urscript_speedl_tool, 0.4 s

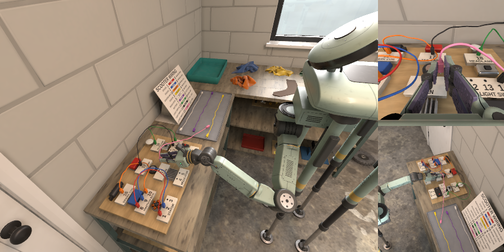R -166 715 599, -90 35 28, 30 1 95, 12. Base. Camera 812, -3 64 76, 100 5 0

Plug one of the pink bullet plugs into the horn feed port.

speedl(in_tool([-0.015, -0.068, 0.012, 0.01, 0.01, 0.00]), a=5)
rq_move(241)
set_base([0.000, 0.000, 0.000])
